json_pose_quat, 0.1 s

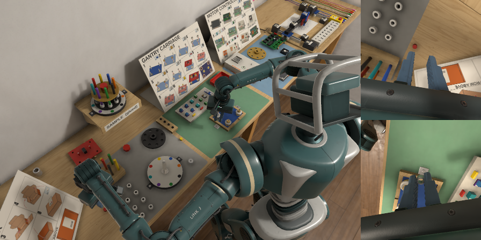R 403 75 947, 0 0 -100, 59 81 0, 13. L 180 641 1011, -1 1 -100, -63 78 1, 23. Base. Camera -279 531 1946, 58 -23 -78, -37 -93 0
{"right": {"position": [0.403, 0.075, 0.947], "rotation": [0.001, 0.309, 0.951, 0.001], "gripper": 0.013}, "left": {"position": [0.180, 0.641, 1.011], "rotation": [0.000, 0.331, -0.943, -0.007], "gripper": 0.023}, "base": [0.000, 0.000, 0.000]}

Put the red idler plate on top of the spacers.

{"right": {"position": [0.408, 0.061, 0.966], "rotation": [-0.003, 0.312, 0.950, -0.003], "gripper": 0.000}, "left": {"rotation": [0.001, 0.331, -0.944, -0.008]}}
